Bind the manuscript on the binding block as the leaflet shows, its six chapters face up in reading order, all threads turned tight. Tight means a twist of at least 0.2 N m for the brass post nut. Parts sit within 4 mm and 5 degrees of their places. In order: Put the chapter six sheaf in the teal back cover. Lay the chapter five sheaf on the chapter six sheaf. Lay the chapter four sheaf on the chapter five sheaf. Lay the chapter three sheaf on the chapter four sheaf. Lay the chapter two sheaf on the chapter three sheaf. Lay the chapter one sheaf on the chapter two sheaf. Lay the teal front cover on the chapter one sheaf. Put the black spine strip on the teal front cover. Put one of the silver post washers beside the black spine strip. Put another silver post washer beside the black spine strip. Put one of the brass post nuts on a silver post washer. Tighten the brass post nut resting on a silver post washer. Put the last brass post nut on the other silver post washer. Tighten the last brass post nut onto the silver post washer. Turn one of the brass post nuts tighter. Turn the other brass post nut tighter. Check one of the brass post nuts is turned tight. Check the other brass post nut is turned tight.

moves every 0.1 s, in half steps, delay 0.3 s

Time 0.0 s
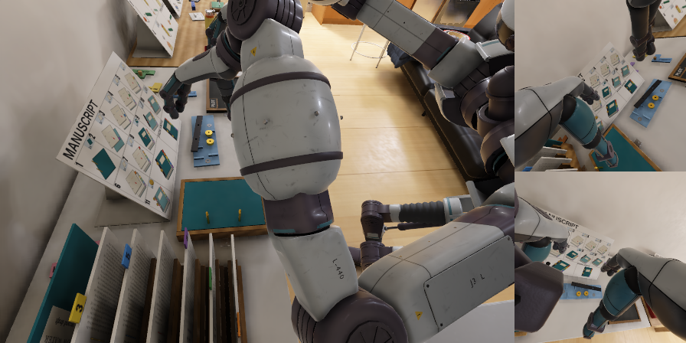C550 R496571396500600500404500527119t521486652i530630654m506630655e579553483 L479587361500600500596500472119t522514652i530370654m506370654e536594262

hold
B500499501
B501497503
B503494506
B505491510
B507488513
B508485516
B509482518
B510479521
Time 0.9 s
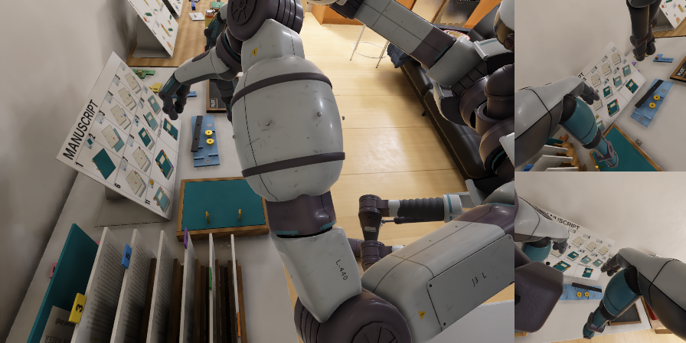C550 R495571395500600500403500525119t521486652i530630654m506630655e577553483 L478586359500600500596500473119t522514652i530370654m506370654e537594262

B512477524
B513475527
B514472529
B516470531
B517468534
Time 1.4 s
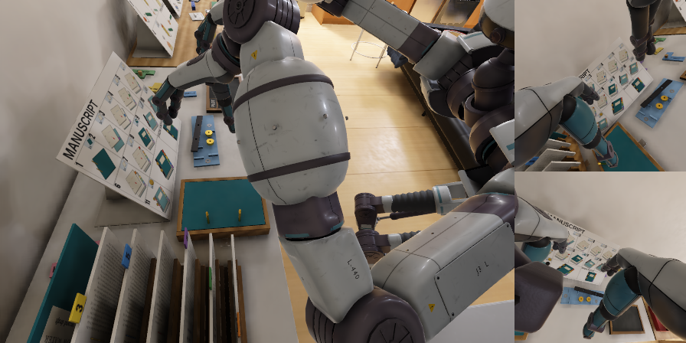C550 R490571393500600500402500518119t521486652i530630654m506630655e565553487 L476586356500600500598500481119t522514652i530370654m506370654e542594263

B518467535
B518465537
B519464538
B520463539
B520462540
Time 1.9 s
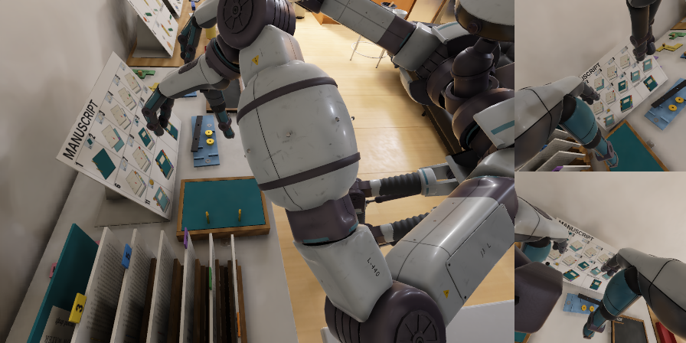C550 R483571388500600500400500506119t521486652i530630654m506630655e546553489 L473587349500600500600500492119t522514652i530370654m506370654e550594264

B520462541
B521461541
B521461541
B521461541
B521462541
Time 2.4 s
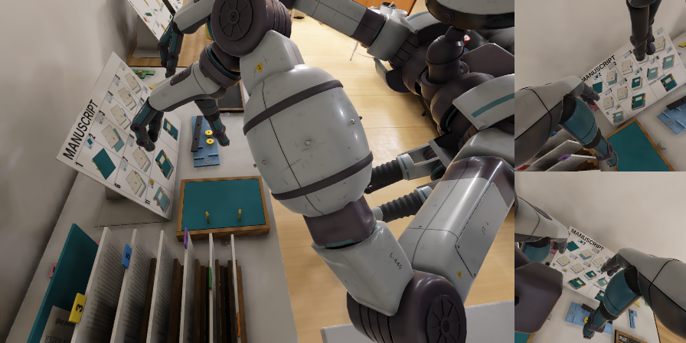C550 R475571380500600500400500491119t521486652i530630654m506630655e523553490 L471587340500600500600500507119t522514652i530370654m506370654e560594268

B520462540
B520463540
B519464539
B519465537
B518466535
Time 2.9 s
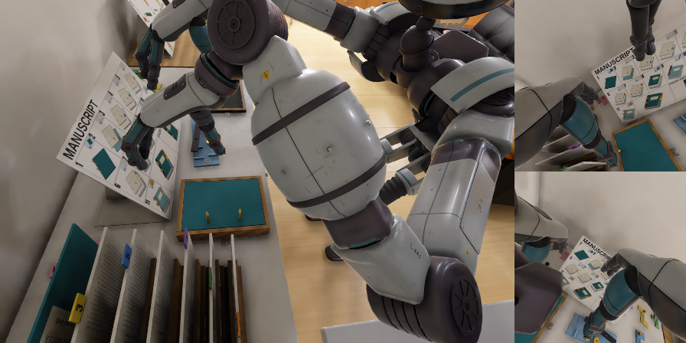C550 R467571369500600500403501475119t521486652i530630654m506630655e493553486 L470587330500600500597500524119t522514652i530370654m506370654e571594274

B517468533
B515470532
B514472530
B513474527
B512476524
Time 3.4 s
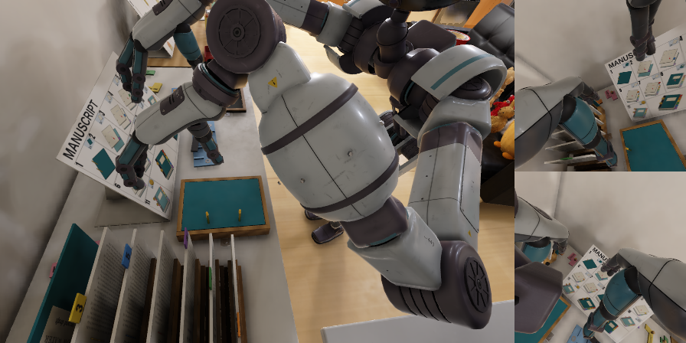C550 R462571361500600500407501463119t521486652i530630654m506630655e477553481 L471587322500600500593500536119t522514652i530370654m506370654e577594279

B511479522
B510482520
B508485517
B506487513
B505490510
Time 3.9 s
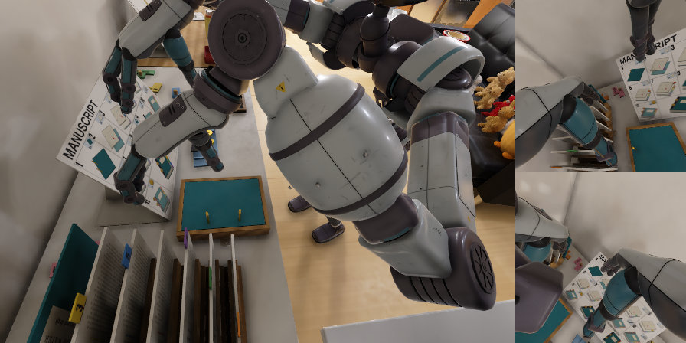C550 R460571355500600500411500454119t521486652i530630654m506630655e462553475 L472587317500600500589500545119t522514652i530370654m506370654e582594284

B504493507
B502496504
hold
hold
hold
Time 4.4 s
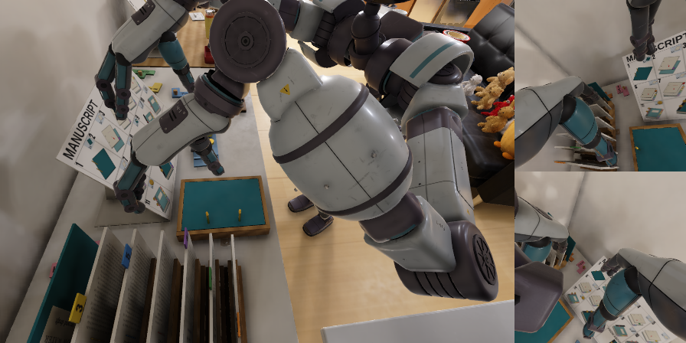C550 R459571351500600500414500450119t521486652i530630654m506630655e455553471 L473586314500600500587500549119t522514652i530370654m506370654e584594286

hold
hold
Rt500501500i500499500m500499500 L520502496500502500500
Rt500504501i500496501m500495500 L546504493500504500500
Rt500508501i500492501m500492500 L566504489500508500500
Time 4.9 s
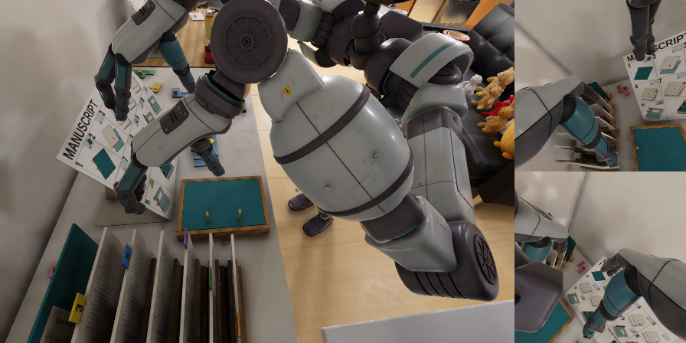C550 R459571351500600500414500449119t521486652i530630654m506630655e455553471 L473586313500600500587500549119t522514652i530370654m506370654e584594286

Rt500510501i500490501m500490500 L576504488500508500500
Rt500511500i500490500m500489500 L585506485502510499500
Rt500510500i500490500m500489500 L591508483502510499500
Rt500510500i500490500m500489500 L595508484502510499500e611496486
Rt500511500i500490500m500489500 L595508484502510499500
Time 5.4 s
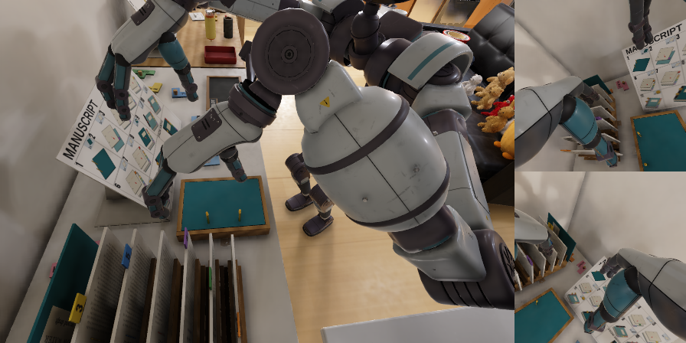C550 R459571351500600500414500449107t522494653i530621655m506622654e455553471 L485587311500600499589501545119t522514652i530370654m506370654e596596283

Rt500511500i500490500m500489500 L597510484501512498500
Rt500511500i500490500m500489500 L595514484501512498500
Rt500510500i500489500m500489500 L593520483502510499500
Rt500510500i500489500m500489500 L592526481502510499500
Rt500509500i500489500m500489500 L590530481502510499500
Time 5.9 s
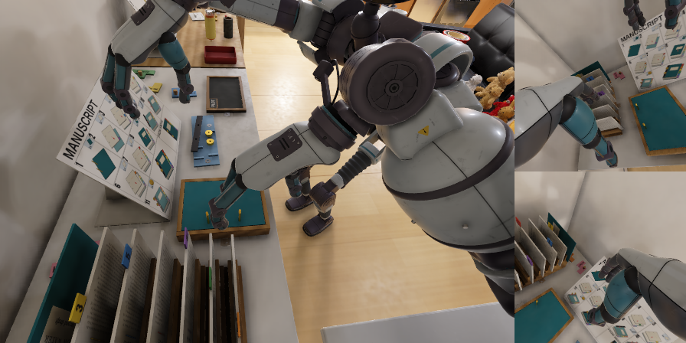C550 R459571351500600500414500449070t522513653i530603655m506603655e455553471 L513590307500600499594501535119t522514652i530370654m506370654e633595280

Rt500509500i500489500m500489500 L586534481502510499500
Rt500509500i500489500m500489500 L582536482502510499500
Rt500510500i500489500m500489500 L580534482502510499500e641400567
Rt500510500i500493500m500495500 L582536482502508499500e627406575
Rt500506500i500497500 L586538481501508502500e615414585
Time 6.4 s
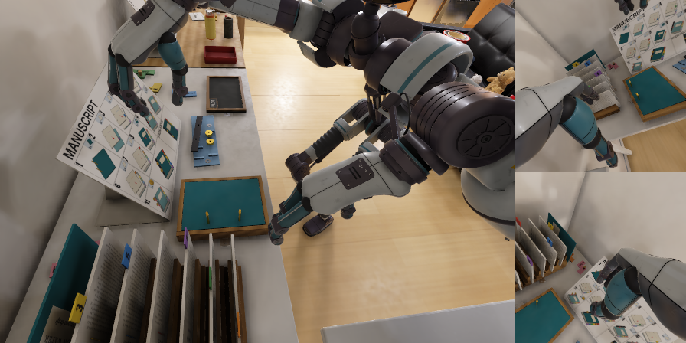C550 R459571351500600500414500449042t521526653i530588655m506587655e455553471 L535597303500600499596500527119t522514652i530370654m506370654e664585287

Rt500508498i500492498m500496499 L586540481501510502500e598424585
Rt499500500i500498500m500497500 L582538482502510499500
Rt500502500m500498500 L572534483502508499500
Rt501507499i500496499m500498499 L562530486502506499500
Rt500501500i500502500m500501500 L548524488500506500500
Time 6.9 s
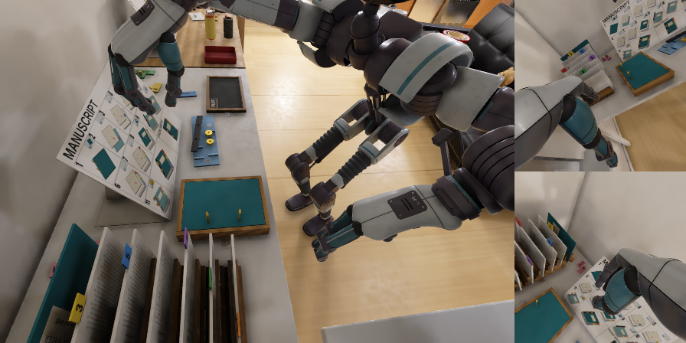C550 R459571351500600500414500449019t522538653i530576655m506578655e455553471 L557608299500600499598500518119t522514652i530370654m506370654e697561307

Rt500500501i500502500m500501500 L537518491500504500500
Rt499497501m500501501 L524510495
hold
hold
hold
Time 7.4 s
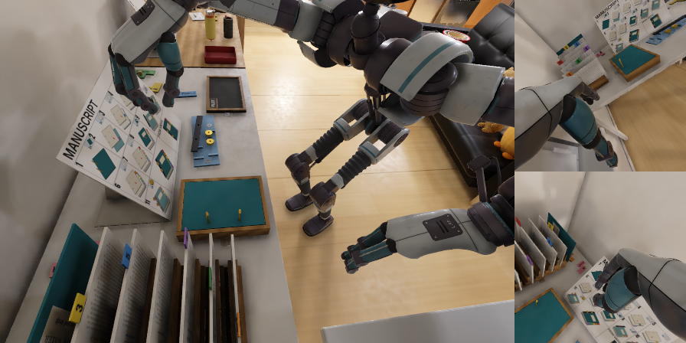C550 R459571351500600500414500449014t522541653i530575654m506576654e455553471 L573615295500600500599500512119t522514652i530370654m506370654e709553321

hold
hold
R499498496499498502500
R497498490497496505500
R496498487498494507500
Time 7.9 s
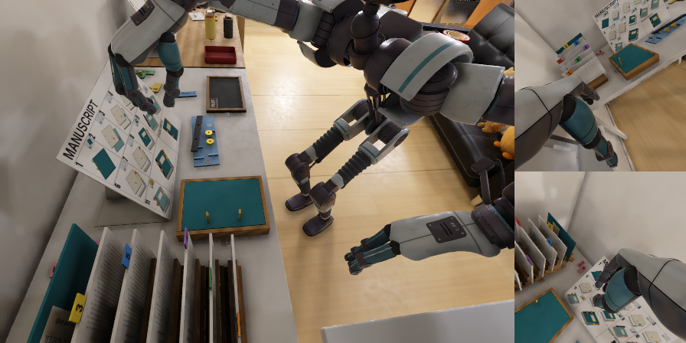C550 R459571351500600500414500449016t521540653i530576655m506576655e455553471 L574615295500600500599500512119t522514652i530370654m506370654e710553322

R494498481497492509500
R493494475493488512500
R491494471492486517500
R490492467493484519500
R491488461492480523500
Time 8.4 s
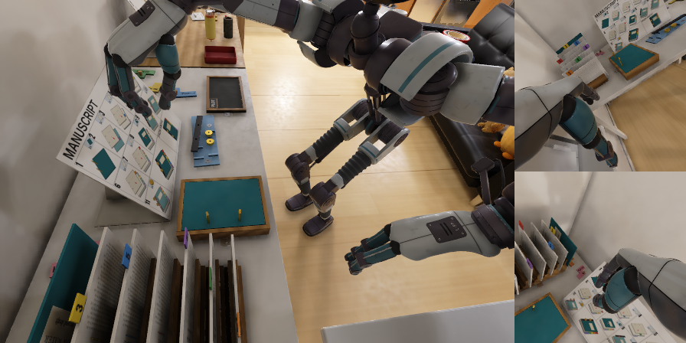C550 R457571347494600498417494445016t521540653i530576655m506576655e455553470 L574615295500600500599500512119t522514652i530370654m506370654e710553322

R489486457492478528500
R491484455492476529500
R494480452491472534500
R499474448491470538500
R504472444492468542500
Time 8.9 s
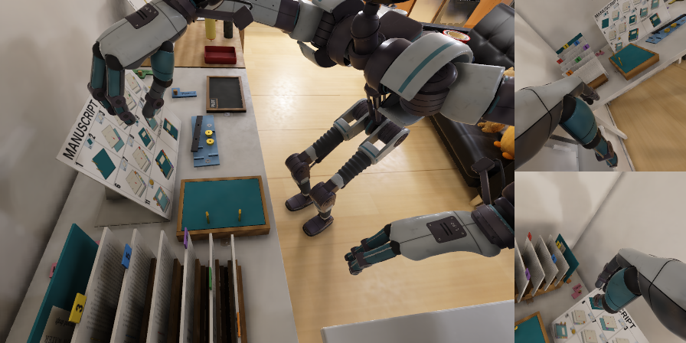C550 R454567336475596489431474432016t521540653i530576655m506576655e455553468 L574615295500600500599500512119t522514652i530370654m506370654e710553322

R510468443493464546500
R516466441493462552500
R525464443494462556500
R535464442495462560500
R546462445497460566500
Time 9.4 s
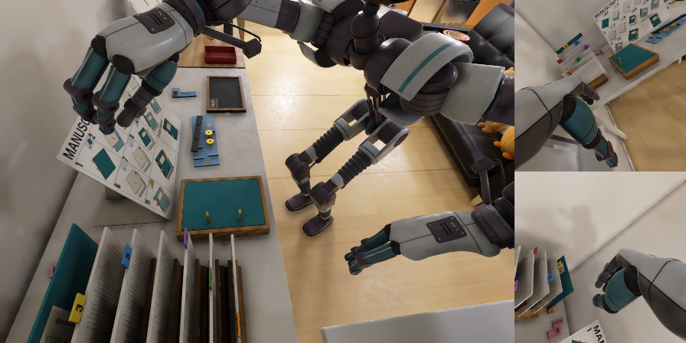C550 R454559321447579471469450419016t521540653i530576655m506576655e456554466 L574615295500600500599500512119t522514652i530370654m506370654e710553322

R557466446498458570500
R564466450496458572500
R566466455496458572500
R559462461496462572500
R543456469495466568500
